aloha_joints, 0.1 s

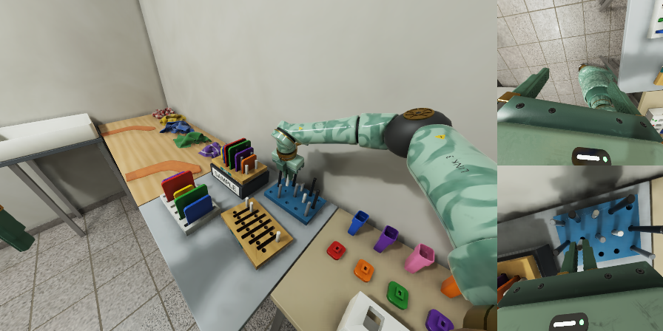R joints 114 43 -121 78 -119 88 -100, 605 -382 109, 11 -28 -95, -94 -34 -1, 11. L joints 135 60 -107 111 151 -119 90, 449 301 283, -1 0 -100, 0 -100 0, 110. Torso joints 259. Base. Head -22 35. Camera 181 -34 530, 76 -31 -58, -38 -93 0
[2.356, 1.048, -1.868, 1.932, 2.627, -2.080, 1.565, 1.00, 1.987, 0.755, -2.111, 1.368, -2.084, 1.540, -1.752, 0.10, 0.259, 0.000, 0.000, 0.000, -0.389, 0.615]

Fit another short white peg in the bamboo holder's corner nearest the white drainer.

[2.355, 1.048, -1.868, 1.931, 2.627, -2.080, 1.564, 1.00, 2.048, 0.699, -2.105, 1.350, -2.061, 1.628, -1.762, 0.00, 0.259, 0.000, 0.000, 0.000, -0.391, 0.615]
